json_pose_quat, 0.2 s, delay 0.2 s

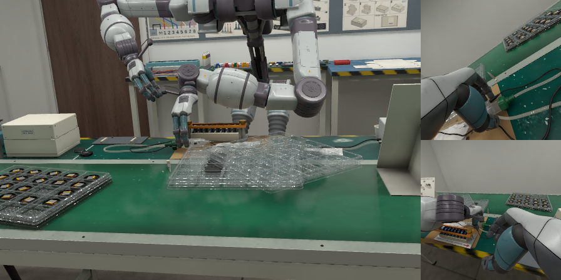R 459 -277 165, -10 57 -82, 98 17 0, 50, tips 21 23 153, 34 94 155, 9 93 155. L 639 -93 31, 16 8 -98, -95 -26 -17, 43, tips 21 -26 153, 30 -90 154, 6 -90 154. Base. Camera 1962 519 441, -90 -35 -27, -34 94 -6
{"right": {"position": [0.459, -0.277, 0.165], "rotation": [0.230, -0.613, -0.731, -0.196], "gripper": 0.050, "thumb": [0.021, 0.023, 0.153], "index": [0.034, 0.094, 0.155], "middle": [0.009, 0.093, 0.155]}, "left": {"position": [0.639, -0.093, 0.031], "rotation": [0.082, -0.793, 0.603, -0.037], "gripper": 0.043, "thumb": [0.021, -0.026, 0.153], "index": [0.030, -0.090, 0.154], "middle": [0.006, -0.090, 0.154]}, "base": [0.000, 0.000, 0.000]}

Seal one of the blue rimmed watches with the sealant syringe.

{"right": {"position": [0.459, -0.278, 0.165], "index": [0.034, 0.093, 0.155], "middle": [0.009, 0.094, 0.155]}, "left": {"gripper": 0.036, "thumb": [0.021, -0.033, 0.153], "index": [0.030, -0.085, 0.155], "middle": [0.006, -0.086, 0.155]}}
